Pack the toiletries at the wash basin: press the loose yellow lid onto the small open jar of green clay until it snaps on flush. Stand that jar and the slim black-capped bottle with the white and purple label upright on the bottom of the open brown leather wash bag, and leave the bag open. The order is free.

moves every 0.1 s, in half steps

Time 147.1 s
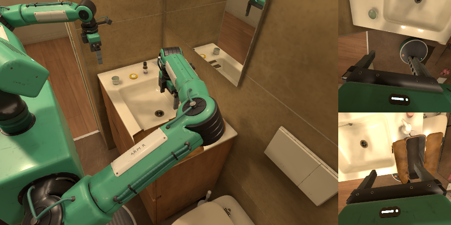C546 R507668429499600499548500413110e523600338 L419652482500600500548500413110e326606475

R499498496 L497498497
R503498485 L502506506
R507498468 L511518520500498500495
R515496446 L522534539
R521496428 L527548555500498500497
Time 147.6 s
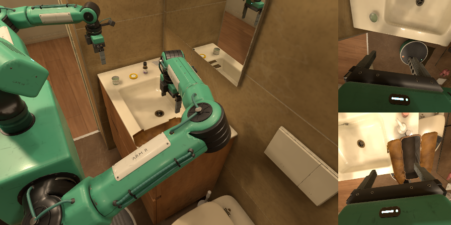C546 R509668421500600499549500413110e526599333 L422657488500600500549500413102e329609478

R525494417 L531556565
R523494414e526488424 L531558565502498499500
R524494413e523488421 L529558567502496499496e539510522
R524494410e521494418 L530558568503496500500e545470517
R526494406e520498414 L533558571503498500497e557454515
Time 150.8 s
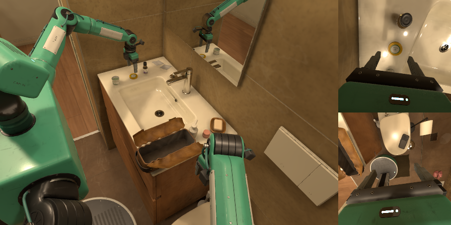C546 R538663324499600499549500413110e523610233 L450714546500600500556500417079e385614495

hold
L500508500505500493500
L502518499510500487497
L502530499515500480500
L503536500518500475500
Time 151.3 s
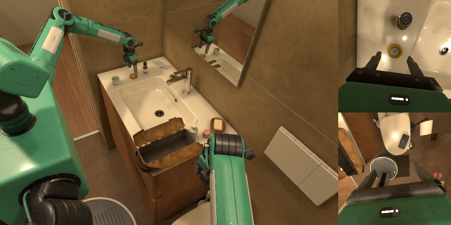C546 R538663324499600499549500413110e523610233 L451718546508599506556500417076e380615496

L503542500515500477500e483510501
L504544499510500484500e506506501
L503538497e520508502
L500528497503500497497
L499514498502500499497
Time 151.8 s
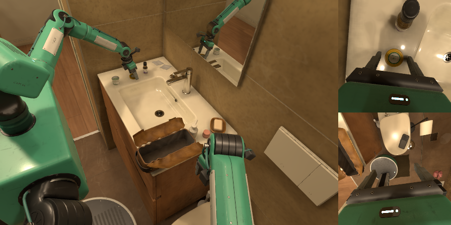C546 R538664324499600499549500413110e523610233 L451729546520597514557500418075e379618496

hold
hold
L499498498501500502460
L499498498501500502460
L497498500500500500460
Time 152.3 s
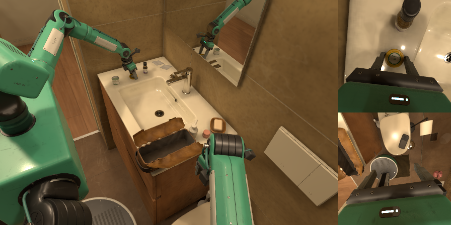C546 R538663324499600500549500413110e523610233 L451729546520597514557500418056e380618496

L497498500500500500490
R499498498 L499498498500500500490
L499498498500500500490
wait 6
L500500497
hold
hold
L499482498
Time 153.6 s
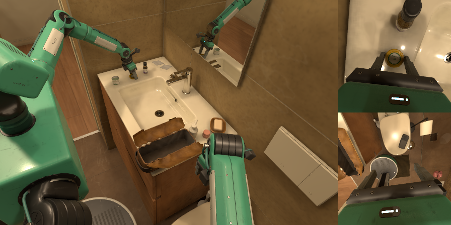C546 R538663324499600500549500413110e523610233 L451729546520597514557500418056e380618496

L497462497
L495438494
L490422490
L478414482
L464414475
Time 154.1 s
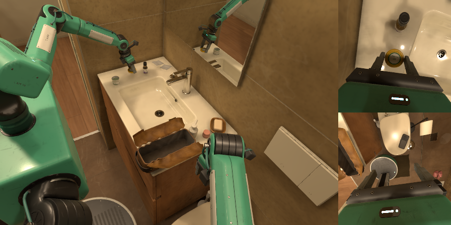C546 R538663324499600499549500413110e523610233 L449714545520597514557500418056e370611494

L448428465
L436448457
L435472455
L443488459
L451496463e451500481
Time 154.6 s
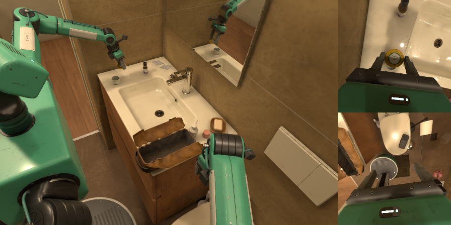C546 R538663324499600500549500413110e523610233 L435702536521597514556500417056e345615488

L451502463e469468479
L450506464e479456478
L464514475
L485516491
L497514500
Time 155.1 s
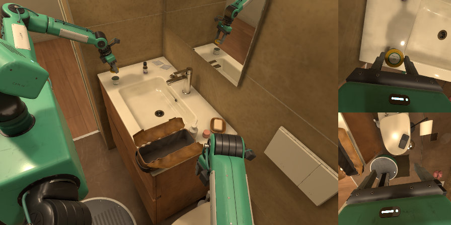C546 R538663324499600500549500413110e523610233 L426704529520597514557500418056e340609484

L500508503
hold
L500500497
L499498496
hold
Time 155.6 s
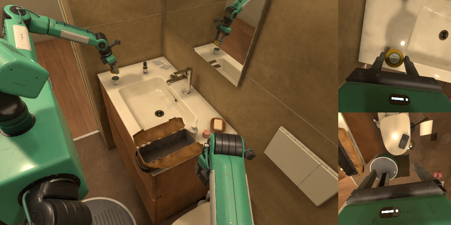C546 R538663324499600499549500413110e523610233 L426706530520597514557500418056e340610485

hold
hold
L499520498
L497542497
L496556498
L497554500500500500500
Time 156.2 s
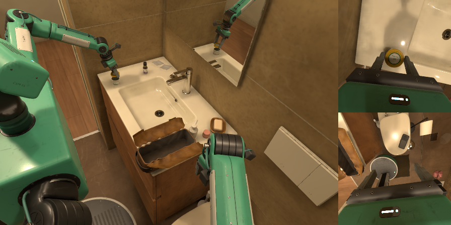C546 R538663324499600500549500413110e523610233 L426713530520597514557500418056e340616486

L497542500
L497528497e499534506
L499520496e497528503
L496528495e494542502
L496540495e490552500
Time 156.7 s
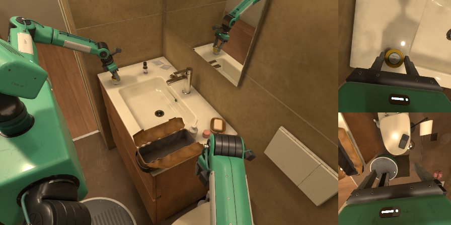C546 R538663324499600500549500413110e523610233 L426720530521597514557500418057e340624487

L495542497e494556502
L493538495e493550501
Le492538499
Le493536498
Le493532498
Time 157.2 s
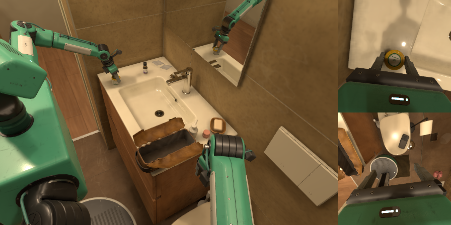C546 R538664324499600500549500413110e523610233 L426722530521597516557501418056e339628488

Le498528501
hold
hold
L493510495e504498502
L493494495e506474501
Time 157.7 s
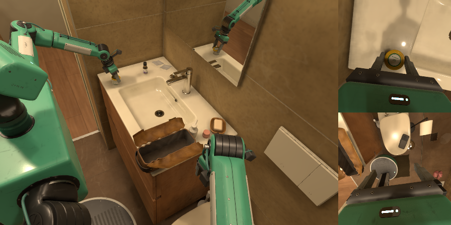C546 R538663324499600500549500413110e523610233 L426722530521597515556501417056e339626488

L493472495e510458500
L495452497e507452496
L496452495e503460495
L498464494e506476498
L497482497
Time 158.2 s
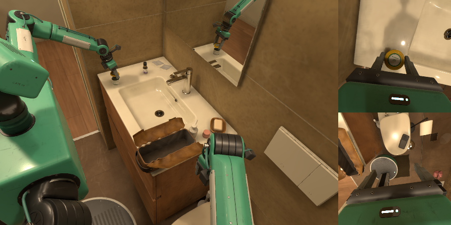C546 R538663324500600500549500413110e523610233 L426714529520597514557500418056e341615486

hold
hold
hold
L499502498505500496500
L502506499511500494500
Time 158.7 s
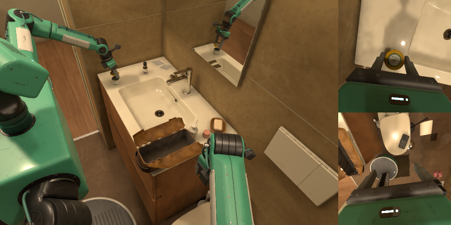C546 R538663324499600499549500413110e523610233 L426714530521597515557500418056e341614486

L503508500514500491500
L500510500512500490500
L500510500512500490500
L500510500512500490500
L502508499511500491500
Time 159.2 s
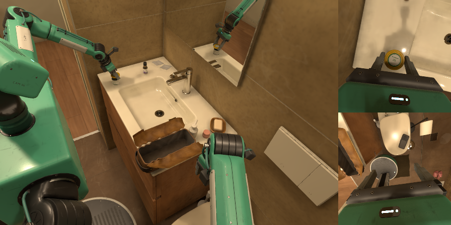C546 R538663324499600499549500413110e523610233 L426717530529592525557504418056e341612485

L502506499509500492500
hold
hold
hold
L499504498
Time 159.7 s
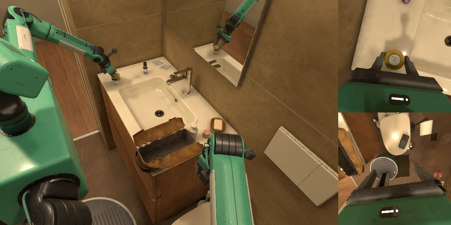C546 R538663324499600499549500413110e523610233 L427718530532590529557506418056e340612485

L499510498
L499510496
L499506496
L500504497
L500504497
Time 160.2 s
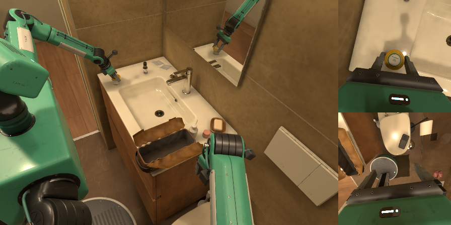C546 R538663324499600499549500413110e523610233 L427720530532590529557506418056e340614486

hold
hold
hold
L499502498
L499508498
L497512497
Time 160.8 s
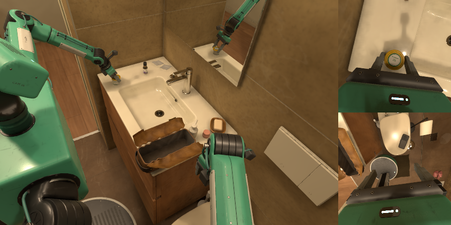C546 R538663324499600500549500413110e523610233 L427721530532590529557506418056e340615486

L497516497
hold
hold
L496506498
L496496498
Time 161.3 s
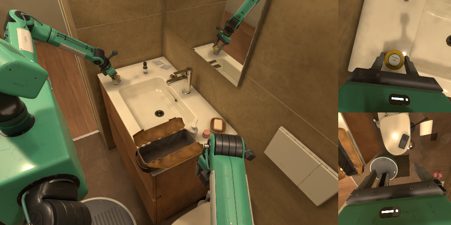C546 R538664324499600500549500413110e523610233 L427721530533590529557505418056e340616486

L493492495
L491490492
L492492491
L495498494
L497504497
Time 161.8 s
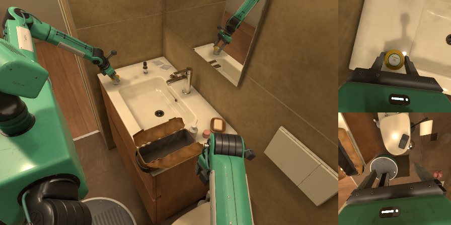C546 R538663324499600500549500413110e523610233 L426720529532590529557506418056e340613485

L497508500
L499510498
L497510497
hold
hold
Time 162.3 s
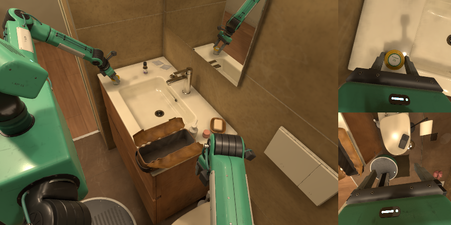C546 R538663324499600500549500413110e523610233 L426721529533590529557506418056e340614486

hold
L497508497
hold
L497506497
L497500497
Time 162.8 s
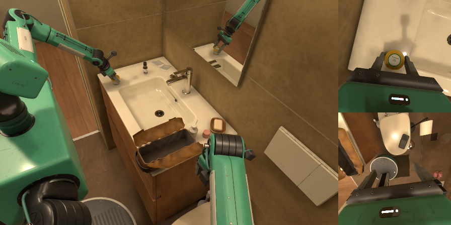C546 R538663324499600500549500413110e523610233 L426721529533590529557506418056e340614486

L499498498
L500498500
L500498500
L500500497
L500504497
